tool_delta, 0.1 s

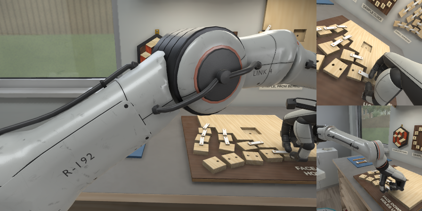R 421 357 538, -2 100 -3, 17 3 98, 3, tips 24 49 155, 26 83 154, 9 62 105, -14 58 94, -31 55 84. Base. Camera 389, 0 32 95, 100 1 0

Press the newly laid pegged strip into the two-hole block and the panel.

R500497509502500500501t500500500i499502504m500500500r500500500l500500500 B500500500
